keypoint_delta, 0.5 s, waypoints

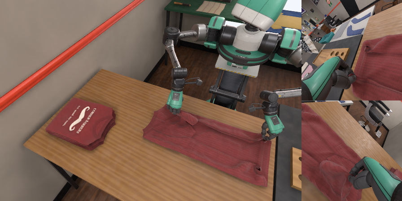R 130 810 667, 11 96 26, -27 28 -92, 0, tips 15 46 122, 17 59 126, 4 56 125, -13 52 122, -27 53 109. L 563 861 515, 0 100 0, -33 0 94, 0, tips 17 -43 123, 17 -53 124, 7 -45 63, -10 -43 56, -22 -42 51. Base. Camera 1746, -2 74 67, 100 3 0

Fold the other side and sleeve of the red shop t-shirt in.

R487523474500500500502500499t504527485i503480491m501491496r500500500l500501500 L494511487494500501508500498t502470484i506527484m500500500r500501501l501501501 B500500500
